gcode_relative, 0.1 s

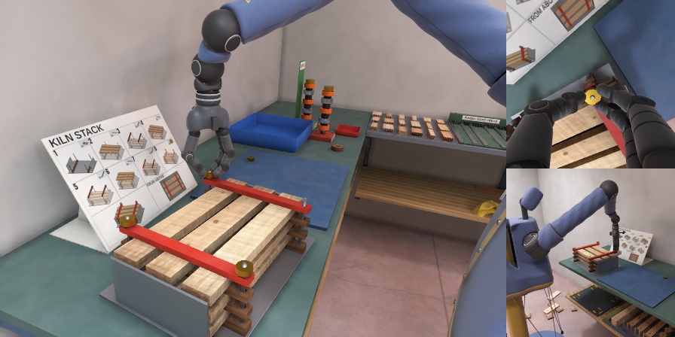R 785 23 1013, 0 0 -100, -40 -92 0, 16, tips 0 -19 176, 15 19 178, -15 18 177. Base. Camera 193 617 1372, 55 -74 -39, -79 -61 5

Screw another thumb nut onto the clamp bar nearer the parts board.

G91 G1 X0.7 Y-0.9 Z-0.1 A0.0 B0.0 C-11.0 S0.7
